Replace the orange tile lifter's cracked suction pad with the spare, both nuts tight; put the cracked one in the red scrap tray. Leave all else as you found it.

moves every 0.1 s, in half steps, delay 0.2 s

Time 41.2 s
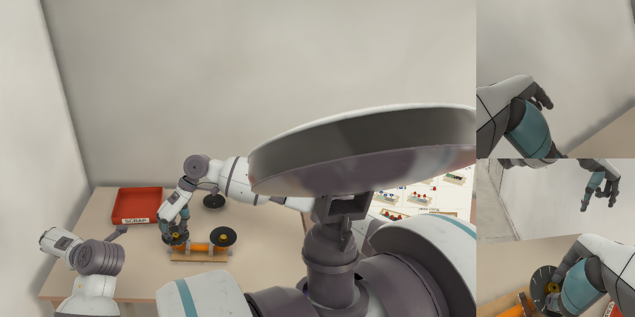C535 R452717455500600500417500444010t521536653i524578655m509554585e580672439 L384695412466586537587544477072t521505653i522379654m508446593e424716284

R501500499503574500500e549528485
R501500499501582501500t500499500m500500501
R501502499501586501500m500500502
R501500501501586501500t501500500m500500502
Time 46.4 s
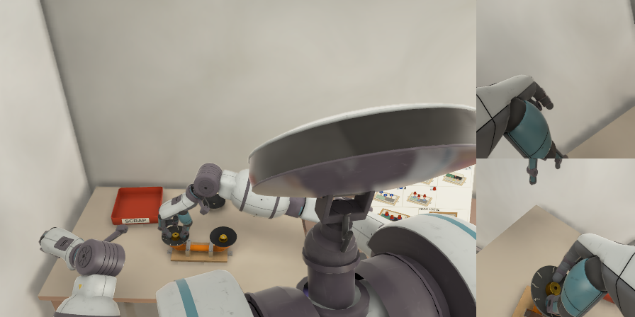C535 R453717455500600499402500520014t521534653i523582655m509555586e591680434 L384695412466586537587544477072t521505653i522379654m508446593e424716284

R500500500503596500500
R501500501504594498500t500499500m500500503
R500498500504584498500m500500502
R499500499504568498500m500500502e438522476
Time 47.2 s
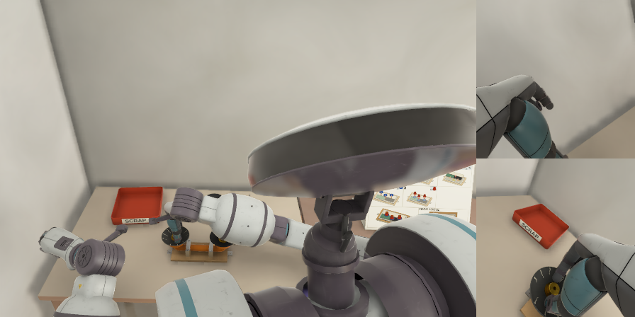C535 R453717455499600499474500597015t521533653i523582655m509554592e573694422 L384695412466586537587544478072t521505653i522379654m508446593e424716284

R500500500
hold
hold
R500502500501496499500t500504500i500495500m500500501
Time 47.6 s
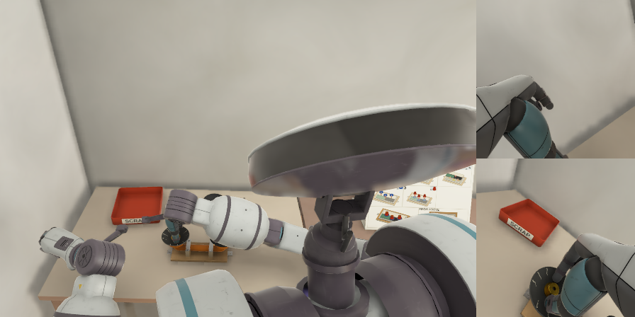C535 R453717455499600500482500598015t521533653i523582655m509554592e571695422 L384695412466586537587544478072t521505653i522379654m508446593e424716284

R500504500500492500500t500505500i500494500
R500504500500482500500t500505500i501494500
R500502500500470500500t500501500i500498500
R500502500499454499500t500504499i501495498m500500499e545482522
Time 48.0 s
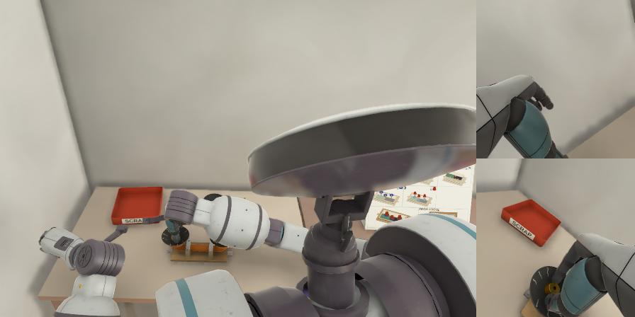C535 R453717455499600500476499597009t522536654i523578656m509554593e573694422 L384695412466586537587544478072t521505653i522379654m508446593e424716284

R500504500497438500500t500506498i501493497m500500496
R500504500497420500500i501493498
R499502499499406501500i501492499m500500496e569460534
R499502499497402503500t498505499m500500496
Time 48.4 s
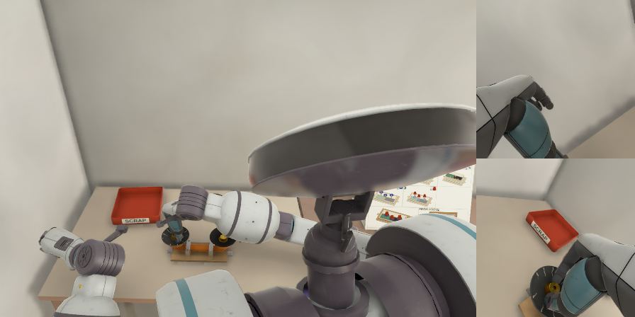C535 R453717455501600501438500579008t523538653i523577655m509554590e583690427 L384695412466586537587544477072t521505653i522379654m508446593e424716284

R499504499496404502500
R499504499496406502500
R499504499496410502500t498506499m500500498
R499502499494412500500
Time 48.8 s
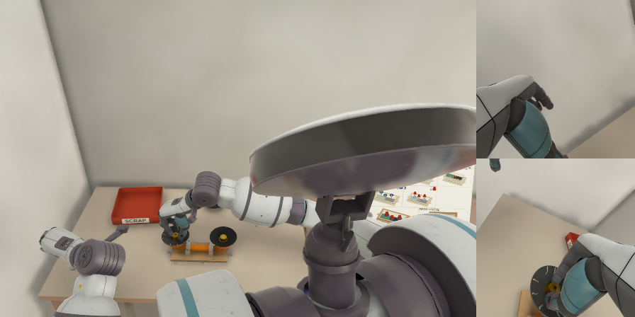C535 R453717455500600502403500522008t523538653i523577655m509555586e591679435 L384695412466586537587544478072t521505653i522379654m508446593e424716284

R499502499494412500500
R499502501497418500500
R499502501497430500500t498508498i502491497m500500499
R499500499496446499500t498510498i502489497m500500498
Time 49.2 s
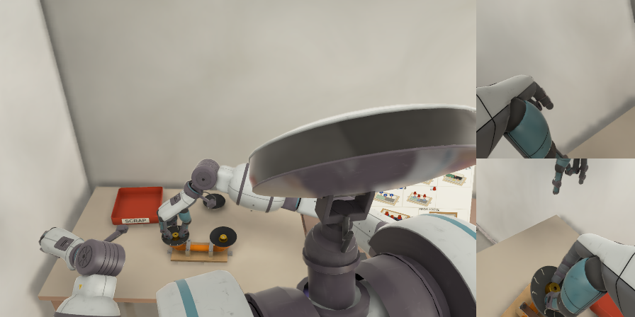C535 R452717455499600501407500463007t523538653i523577655m509555585e585673438 L384695412466586537587544478072t521505653i522379654m508446593e424716284

R500500500497460497500t496511497i502488497m500501497
R499500501499472499500
Rt496512497m500501497
hold
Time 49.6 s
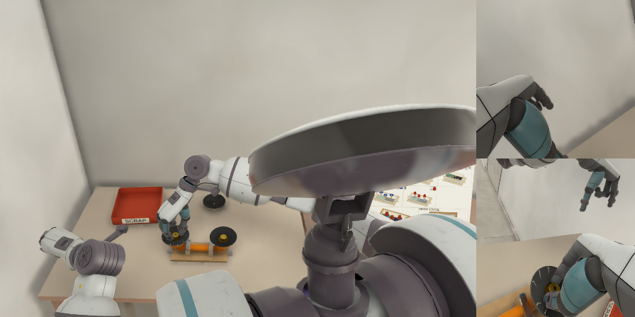C535 R452717454499600500423499436007t525538654i524576655m509555582e577671439 L384695412466586537587544478072t521505653i522379654m508446593e424716284

hold
hold
R499496501t495511497i502487496m500500499
R499492501
R499488501
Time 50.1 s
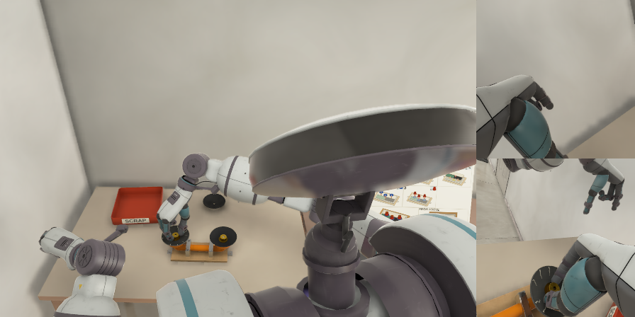C535 R452716455499600500424499435008t524538654i524576656m509556580e576671439 L384695412466586537587544478072t521505653i522379654m508446593e424716284

R500502500
R500504500
hold
hold
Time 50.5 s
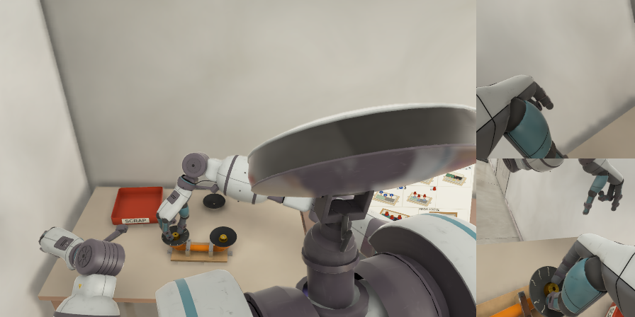C535 R452716455499600500424499435007t519538653i524576655m509556579e576671439 L384695412466586537587544478072t521505653i522379654m508446593e424716284

hold
Rt502511497
R499502501t501507498i501493498
R499504501500504500500t500501500i500499500
R499504501500510500500t499500500i500501500
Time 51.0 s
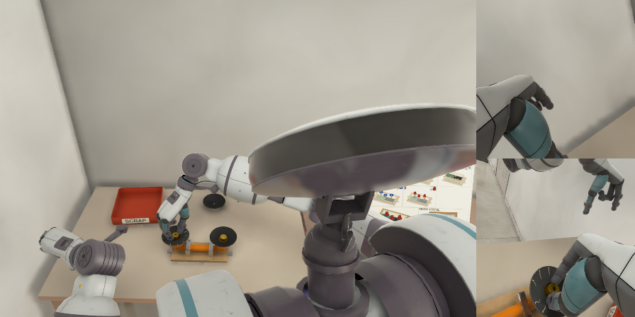C535 R452716455499600500424499435007t519538653i524576655m509556579e576671439 L384695412466586537587544478072t521505653i522379654m508446593e424716284

R499504501500520500500t499500500
R499504501500534500500t500499500i500501500
R500502500500552500500i500501500
R503502500503566500500t500496500i499504500
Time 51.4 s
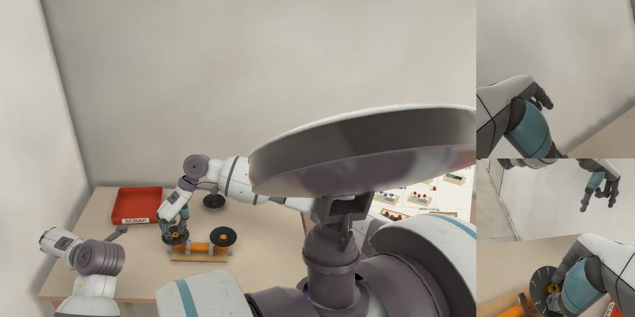C535 R452717455500600500418500443010t519536654i524577656m509556579e579672439 L384695412466586537587544477072t521505653i522379654m508446593e424716284

R503502500503578500500t501494499i499508499m500501504e553532484
R501500499501584501500t502496500m500499508
R501500499501586501500i499503499m500499505
R501500499501588501500t503498500m500499508
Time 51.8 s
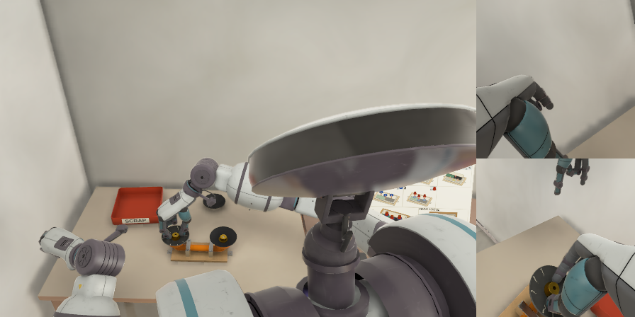C535 R452717455501600500401501489015t519533653i523582655m509556581e589677436 L384695412466586537587544477072t521505653i522379654m508446593e424716284

R501502499501590501500t502500500m500499508
R501502499503594500500t501504500m500500506
R500500500504596498500t501507499i501496499m499500500
R500500500504594498500t501510498i501492498m500499496
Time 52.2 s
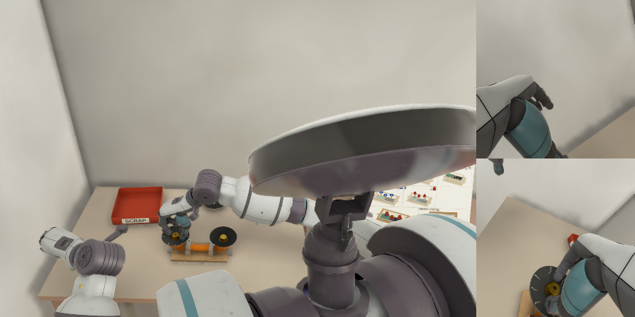C535 R453717455499600499413500549015t521533653i523583654m509554592e589686431 L384695412466586537587544477072t521505653i522379654m508446593e424716284

R500500500504584498500t501509498m500500496
R499500499504568498500m500500496e438522476
R499498499503552497500t501506499i500498500m500500496
R499498501501538499500t502505499m500500496
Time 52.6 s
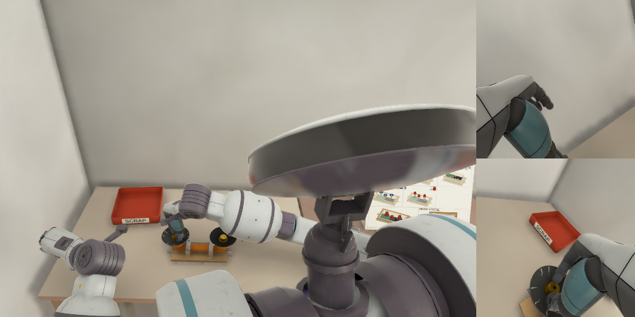C535 R453717455499600499458500591007t521538652i524578653m509554588e577694424 L384695412466586537587544478072t521505653i522379654m508446593e424716284

R499498501501524499500t502503500i500500501m500500496
R499498501501512499500t502502500i500501501m500500496
Rt502501500i500503501m500501498
Rt501501500m500500501
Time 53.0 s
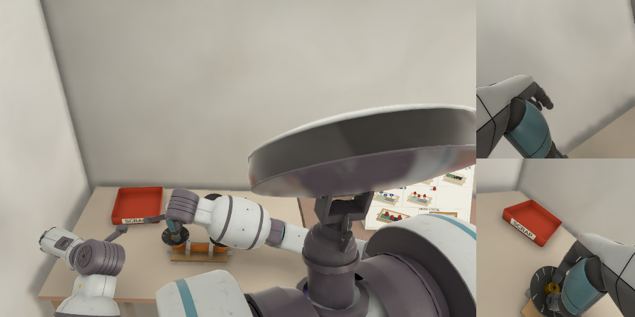C535 R453717455499600500481500598008t520538653i524578654m509554583e571695421 L384695412466586537587544478072t521505653i522379654m508446593e424716284

Rt501497501i499503501m500500510
R500502500501498499500t501500500i500498500m500500511
R500504500500494500500i500496500
R500504500500486500500i501495500
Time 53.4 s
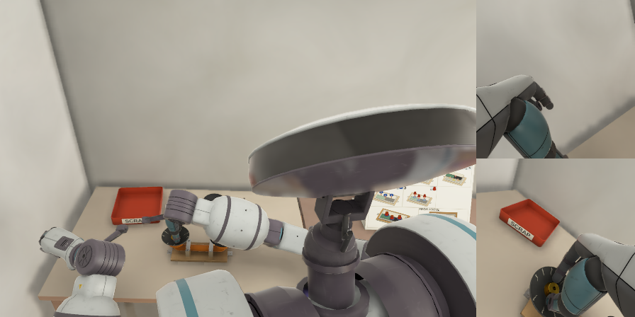C535 R453717455499600500482500598012t520535653i523581655m509554588e571695422 L384695412466586537587544478072t521505653i522379654m508446593e424716284

R500502500500478500500i500496500
R500502500499462499500t500502500i500499500
R500502500499446499500t501506499i501495499m500500498e551478525
R500502500499430501500i501495498m500499496
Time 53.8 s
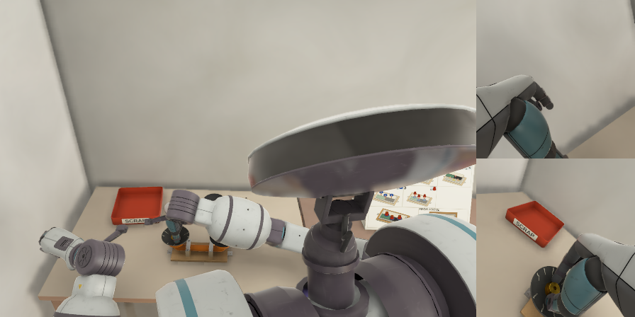C535 R453717455500600501470499595010t521536653i523578655m509555593e575694423 L384695412466586537587544477072t521505653i522379654m508446593e424716284

R500504500499412501500t500507498i501494498
R499504499497404500500m500500496
R499502499496402502500t500506499m500500496e547448538
R499502501496406502500i501494499
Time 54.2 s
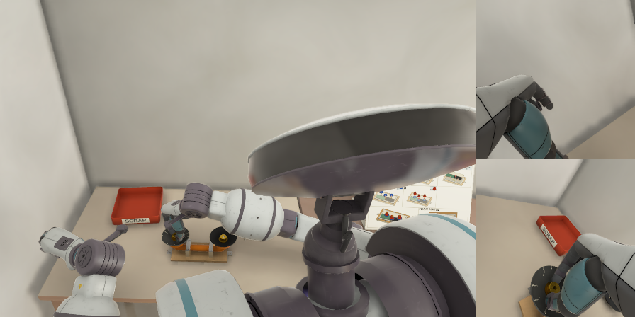C535 R453717455501600501425500566007t521538653i524577655m509554589e587687430 L384695412466586537587544477072t521505653i522379654m508446593e424716284

R499502501496410502500
R499502499496412502500
R499502499496412502500
R497500500496412502500
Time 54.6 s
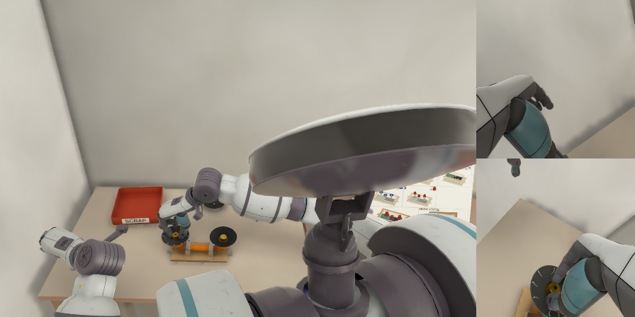C535 R453717455500600502400500507007t520538653i524577655m509554586e590677436 L384695412466586537587544478072t521505653i522379654m508446593e424716284

R497500500497422500500
R497500500497438500500
R497500500499454499500t502508498i501494498m500501498
R499500501499468499500i501493498m500501497
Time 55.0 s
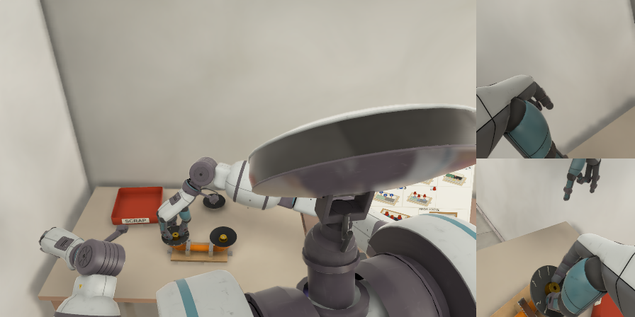C535 R452717455499600501413500451007t521538653i524577655m509554586e581672439 L384695412466586537587544478072t521505653i522379654m508446593e424716284

R500500500499482499500t501510498i501492498m500500497
R499500499499492499500t500510497i501491497m500500497
hold
Rt500511497m500501497
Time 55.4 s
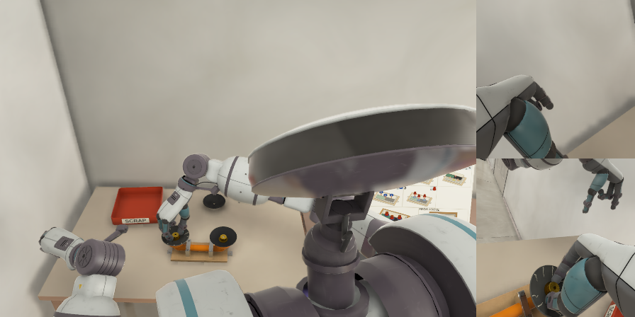C535 R452717455499600500424499435007t522538653i524576655m509555583e576671439 L384695412466586537587544478072t521505653i522379654m508446593e424716284

Rt501509498i501493498
R500500500500504500500t500503499i500497499m500500501
R500498500500508500500t500499500i500501500
R500498500500518500500
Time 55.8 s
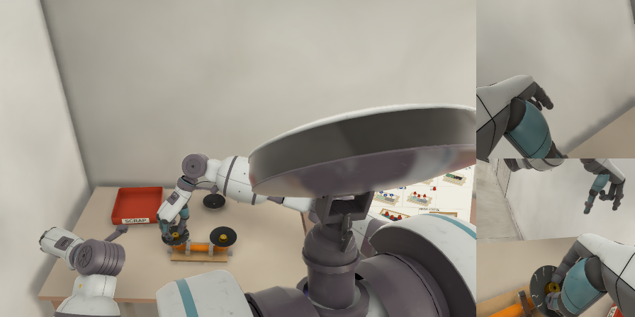C535 R452717455499600500424500435008t521538653i524576654m509556580e576671439 L384695412466586537587544478072t521505653i522379654m508446593e424716284

R500500500500528500500t500499500i500501500
R501502499500544500500i500501500
R501500499500558500500t501498500i500503500
R503500500500572500500t501497500e550526487
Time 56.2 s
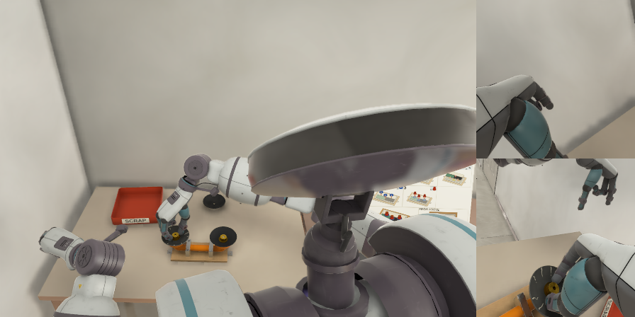C535 R452717455500600500415500447010t521536653i524578654m509555582e581673438 L384695412466586537587544477072t521505653i522379654m508446593e424716284

R503500500501580501500
R501500499503584500500t500499500m500499503
R501500499503586500500
R500502500501588501500i500501500m500499503
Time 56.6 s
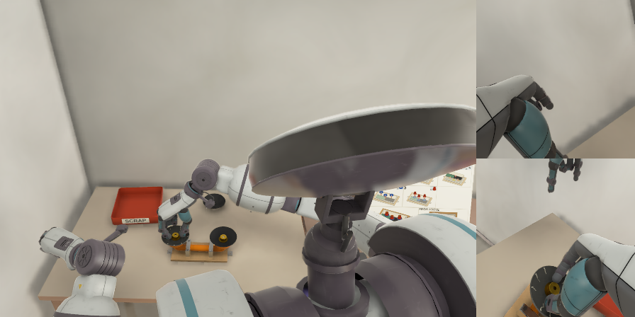C535 R453717455500600500400500497014t522533653i524580654m509555582e590678436 L384695412466586537587544477072t521505653i522379654m508446593e424716284

R500502500501592501500i499501500m500500503
R501500499503596500500
R501500499504596498500m500500503
R500498500504590498500m500500503
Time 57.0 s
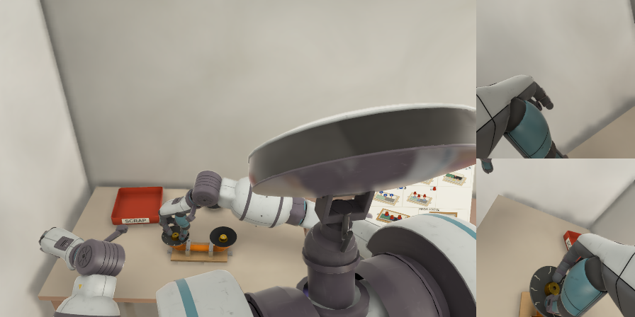C535 R453717455499600498418500557014t522533653i523581654m509554586e588687430 L384695412466586537587544477072t521505653i522379654m508446593e424716284

R500500500504576498500i500501500
R500500500503560497500m500500503
R501502499503544497500e453510486
R501500501503532497500m500500503
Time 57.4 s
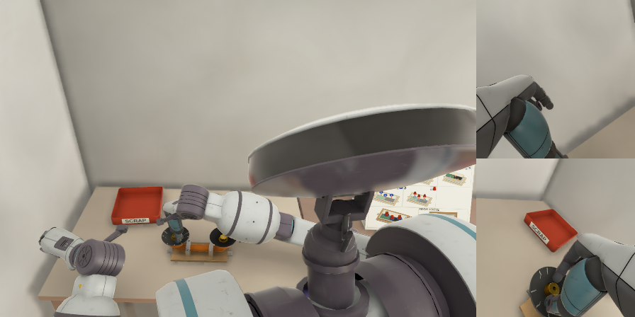C535 R453717455498600499463500593014t522533653i523582654m509554589e576694423 L384695412466586537587544478072t521505653i522379654m508446593e424716284

R501500501503518497500
hold
hold
R500502497499496499500t500502500
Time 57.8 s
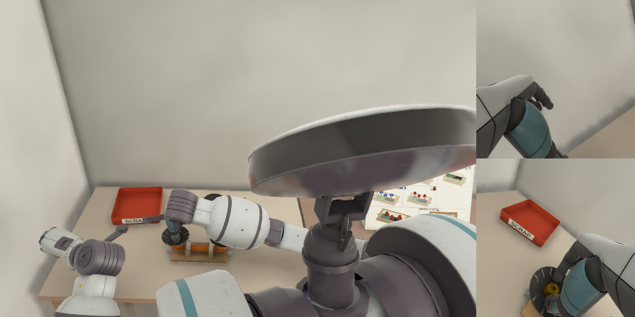C535 R453717455499600500482499598014t522533653i523582654m509554592e571695422 L384695412466586537587544478072t521505653i522379654m508446593e424716284

R500504497499492499500t500505500i500497500
R499502499500482500500
R500500500500470500500t499504500i500497500
R500500500500454500500t499500500i500501500
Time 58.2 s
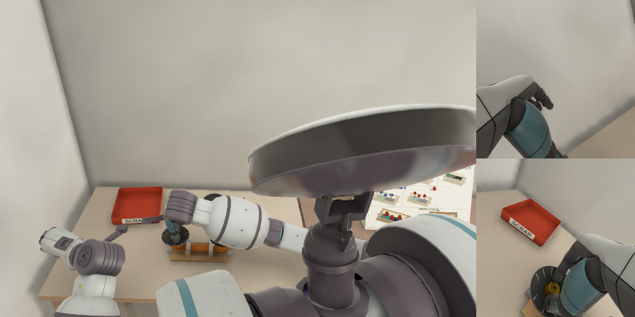C535 R453717454500600500478500598011t522536653i523581654m509554592e572694422 L384695412466586537587544478072t521505653i522379654m508446593e424716284

R500502500499438501500t500503499i500497499m500500499e558476526
R500502500499420501500t501505498i501496499m500500497
R501502501497408500500i501495499m500500496
R499500501496402502500m500500496
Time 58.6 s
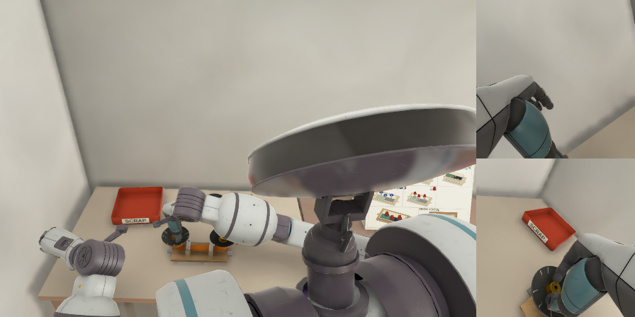C535 R453717454500600501445500583009t521538653i523580654m509554592e583690427 L384695412466586537587544477072t521505653i522379654m508446593e424716284

R499500501496404502500m500500496e540448537
R499500501497408503500
R499500501497410503500m500501498
R497500500496412502500
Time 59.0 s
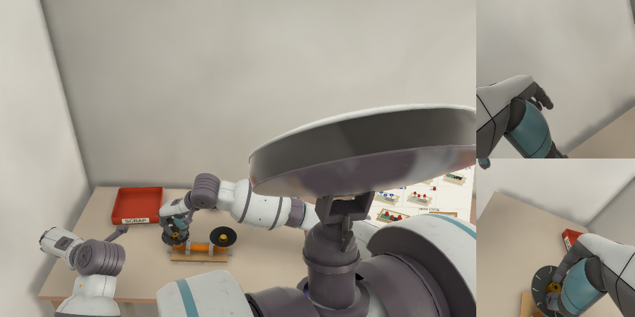C535 R453717455501600501405501530008t522538652i524579654m509554587e591680435 L384695412466586537587544478072t521505653i522379654m508446593e424716284

R497498500496414502500t500505499
R497498500496420502500m500500499
R496498502497430500500t500506499
R497498500497444500500t500507499i500496499m500500498
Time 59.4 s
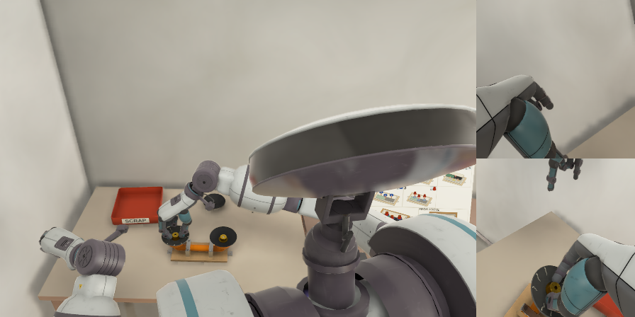C535 R453717455499600501405500469008t522538653i524578654m509555585e585673438 L384695412466586537587544478072t521505653i522379654m508446593e424716284

R497498500499460499500t500508498i500495499m500500497
R497498500499474499500t500509498i501494499m500500497
R497500500499486499500t500510498m500501497
Ri501493498m500501497
